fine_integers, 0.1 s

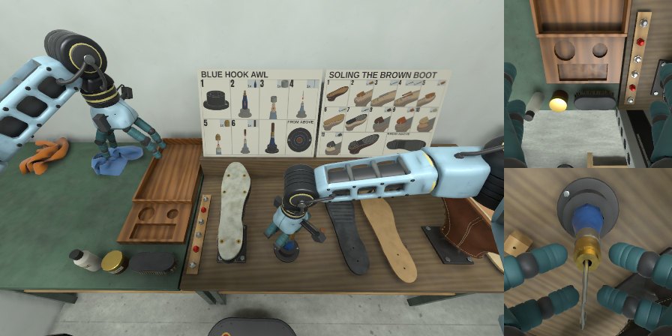R 366 -89 93, 0 0 -100, -68 73 0, 27, tips 19 -21 109, 19 22 109, -19 15 106, -19 -15 106. L 497 313 286, 0 0 -100, 0 -100 0, 112, tips 19 66 131, 19 -66 131, -19 -66 131, -19 66 131. Base. Camera 133 2 625, 67 1 -74, 2 -100 0
36597,-8885,9329,-11471,29185,36,2714,1854,-2139,10869,1857,2195,10920,-1857,1457,10618,-1857,-1481,10611,49729,31327,28630,31402,1,-37,11170,1856,6612,13103,1857,-6611,13102,-1857,-6611,13103,-1857,6616,13100,0,0,0

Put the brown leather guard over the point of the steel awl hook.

36598,-8824,9488,-11470,29184,33,2663,1854,-2156,10861,1857,2146,10861,-1857,2057,10918,-1857,-2081,10911,49721,31336,28634,31409,2,-17,11170,1856,6612,13103,1857,-6611,13102,-1857,-6610,13103,-1857,6616,13100,0,-2,-1
